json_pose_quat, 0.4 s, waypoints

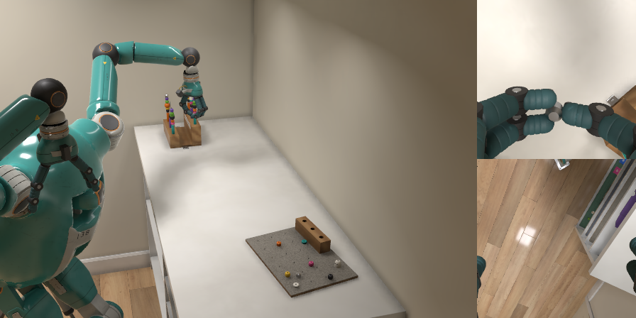R 278 -284 1166, -1 0 -100, 47 88 0, 126, tips 0 -75 146, 12 74 147, -12 74 147. L 226 637 1009, 2 1 -100, -93 36 -1, 4, tips 0 12 129, 12 -8 131, -12 -9 131. Base. Camera 971 -1208 1772, -26 86 -43, 96 29 0
{"right": {"position": [0.278, -0.284, 1.166], "rotation": [0.003, -0.243, -0.970, 0.000], "gripper": 0.126, "thumb": [0.000, -0.075, 0.146], "index": [0.012, 0.074, 0.147], "middle": [-0.012, 0.074, 0.147]}, "left": {"position": [0.226, 0.637, 1.009], "rotation": [0.011, -0.568, 0.823, 0.001], "gripper": 0.004, "thumb": [0.000, 0.012, 0.129], "index": [0.012, -0.008, 0.131], "middle": [-0.012, -0.009, 0.131]}, "base": [0.000, 0.000, 0.000]}

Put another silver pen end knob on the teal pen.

{"right": {"rotation": [0.002, -0.244, -0.970, 0.002]}, "left": {"position": [0.159, 0.711, 1.020], "rotation": [0.012, -0.744, 0.668, 0.000], "gripper": 0.000, "thumb": [0.000, 0.010, 0.128], "index": [0.012, -0.007, 0.129], "middle": [-0.012, -0.006, 0.129]}}
